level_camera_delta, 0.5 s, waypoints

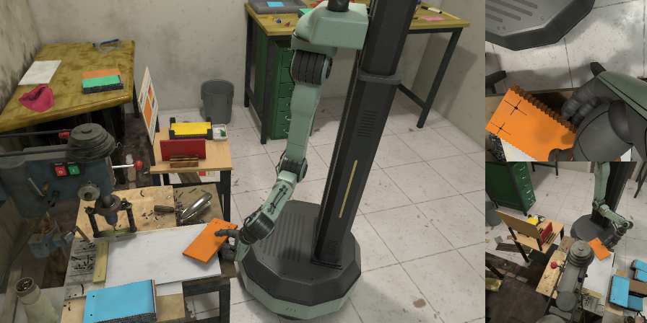R -48 1064 873, -79 37 48, 32 93 -20, 39, tips 20 27 149, 31 85 150, 8 85 150, -13 48 80. Base. Camera 1561, 2 62 79, 100 -3 0

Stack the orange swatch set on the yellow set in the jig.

R500500500500500500492t500505500i500494500m501500499r500500501 B500500500
